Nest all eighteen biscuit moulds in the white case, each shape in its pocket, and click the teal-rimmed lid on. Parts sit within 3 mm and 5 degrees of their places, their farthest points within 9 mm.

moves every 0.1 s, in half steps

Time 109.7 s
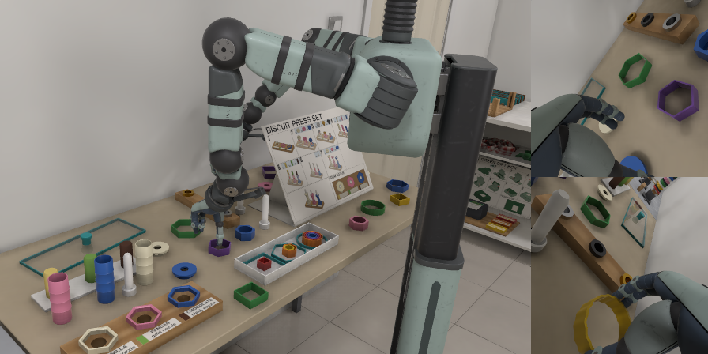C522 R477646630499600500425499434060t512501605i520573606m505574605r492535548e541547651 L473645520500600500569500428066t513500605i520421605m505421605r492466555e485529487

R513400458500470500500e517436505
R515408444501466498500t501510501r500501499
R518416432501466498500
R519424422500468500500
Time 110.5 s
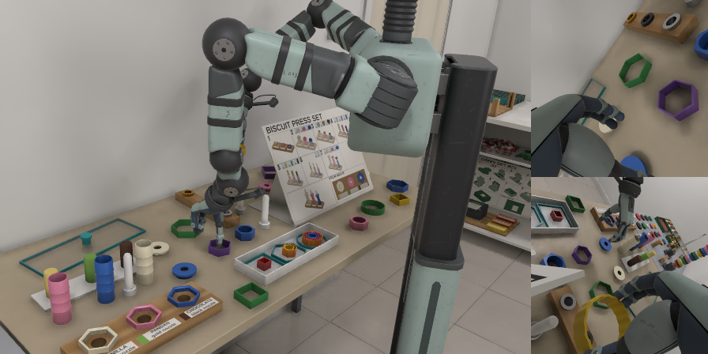C522 R485616599499600500458500409060t513501605i520573606m505574605r492536547e543525648 L473645520500600500569500428066t513500605i520421605m505421605r492466555e485529487

R531464401e484478481
R537470400e484484481
R545476402e481484478
R553488411499500498500e475486477
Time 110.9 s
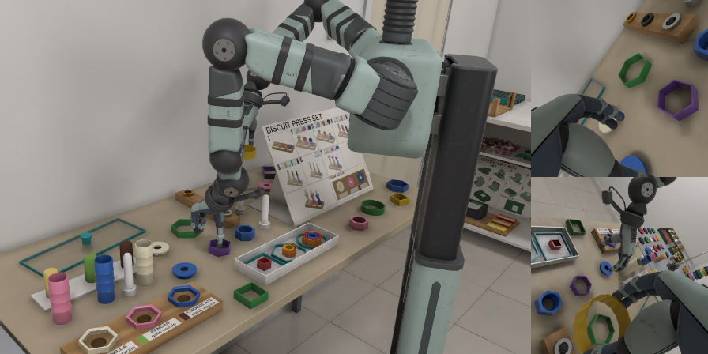C522 R493610579499600500460500408060t513501605i520573606m505574605r492536547e540520644 L473645520500600500569500428066t513500605i520421605m505421605r492466555e486529487

R559500421e473494478
R555508436e474502483
R547514457
R532512475
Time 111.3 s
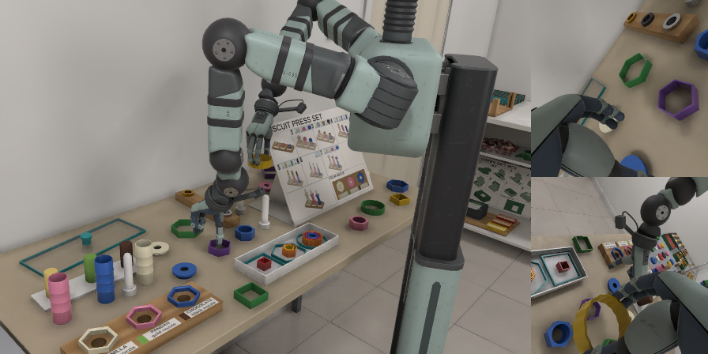C522 R503612567500600500460500408060t513501605i520573606m505574605r492536547e535519640 L473645520500600500569500428066t513500605i520421605m505421605r492466555e485529487

R517506490
hold
hold
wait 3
R502500501
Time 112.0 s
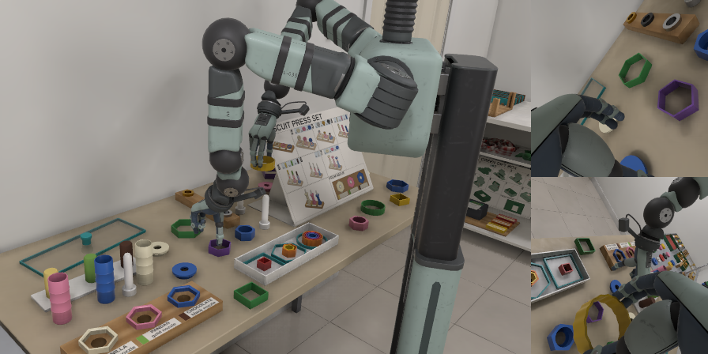C522 R504613567500600499460499408060t513501605i520573606m505574605r492536547e535520640 L473645520500600500569500428066t513500605i520421605m505421605r492466555e485529487

R502502501
Rt499510500
hold
hold
